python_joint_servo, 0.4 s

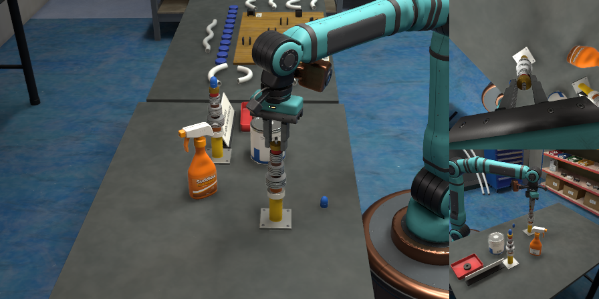R joints -22 3 89 0 88 148, 645 241 228, 0 0 -100, 82 -58 0, 28. Camera 939 1421 967, -12 -84 -53, -98 17 -4
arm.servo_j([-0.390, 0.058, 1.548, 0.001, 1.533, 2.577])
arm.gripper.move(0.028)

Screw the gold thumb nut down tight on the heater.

arm.servo_j([-0.390, 0.058, 1.547, 0.001, 1.536, 2.585])
arm.gripper.move(0.050)
